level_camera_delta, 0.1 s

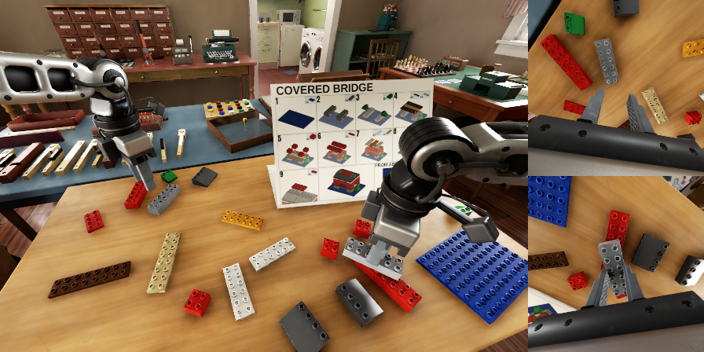R 199 342 223, -1 100 0, -52 -1 -86, 25. L -262 301 372, 0 100 0, 76 0 -64, 38. Base. Camera 409, 0 62 79, 100 0 0

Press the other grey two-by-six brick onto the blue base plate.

R558501505500513499491 L500511511500490500500 B500500500
